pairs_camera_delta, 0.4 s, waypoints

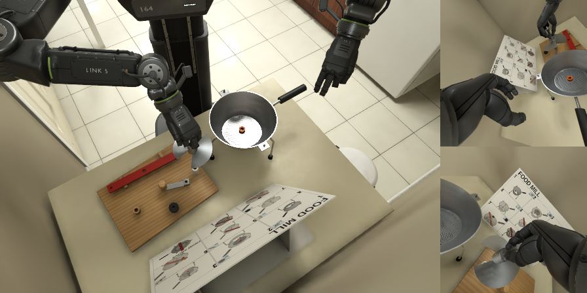R -71 -16 746, 1 48 88, 60 70 -39, 2, tips 13 30 104, 20 44 105, 5 46 106, -8 35 48, -18 34 44. L 246 -153 704, 2 47 88, 42 -80 42, 36, tips 12 -15 105, 20 -64 105, 5 -64 106, -8 -34 56, -18 -33 50. Base. Camera 857, -1 -47 -88

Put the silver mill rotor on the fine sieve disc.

R: position x=+117 y=-94 z=+14 rotation rx=-0.2 ry=-13.8 rz=-25.8 grip=-2 thumb thumb_x=+0 thumb_y=+8 thumb_z=-2 index index_x=-1 index_y=-3 index_z=-1 middle middle_x=+0 middle_y=-4 middle_z=-2 ring ring_x=+0 ring_y=+0 ring_z=+0 little little_x=+0 little_y=-1 little_z=+1 | L: position x=+0 y=+0 z=+0 grip=+1 thumb thumb_x=+0 thumb_y=+0 thumb_z=+0 ring ring_x=+0 ring_y=+0 ring_z=+0 little little_x=+0 little_y=+0 little_z=+0 | base forward=+0 left=+0 turn_left=+0.0
